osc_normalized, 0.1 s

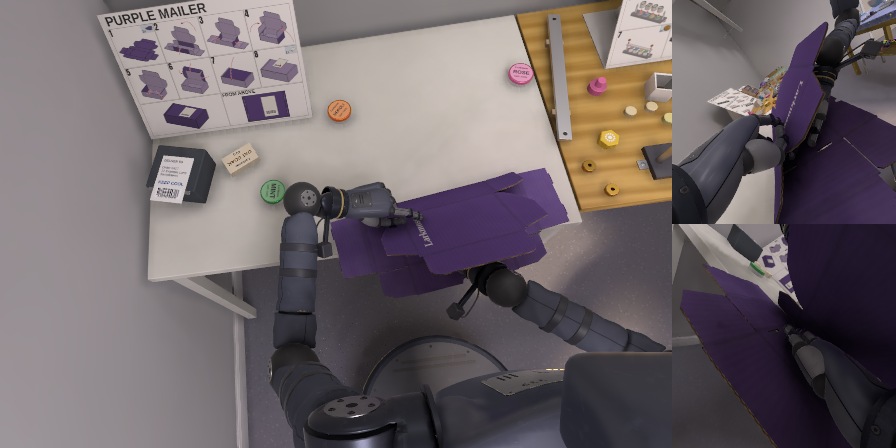R 411 25 776, 29 17 -94, 80 49 34, 29, tips 55 104 74, 27 143 98, 4 153 102, -18 144 98, -40 124 84. L 463 116 867, -4 -40 -92, -6 92 -40, 0, tips 33 -79 94, 27 -111 121, 5 -41 64, -10 -38 59, -22 -37 55. Base. Camera 137 198 1772, 35 4 -94, -11 -99 -8

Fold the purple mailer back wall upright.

[0.000, 0.000, 0.000, 0.000, 0.000, 0.000, 0.70, 0.000, 0.000, 0.000, -0.006, 0.004, -0.007, 0.000, 0.000, 0.000, 0.000, 0.000, 0.000, 0.000, 0.000, 0.000, 0.103, 0.051, 0.037, -0.057, 0.003, 0.020, 1.00, 0.000, 0.000, 0.000, 0.000, 0.000, 0.000, 0.000, 0.000, 0.000, 0.000, 0.000, 0.000, 0.000, 0.000, 0.000, 0.000, 0.000, 0.000]
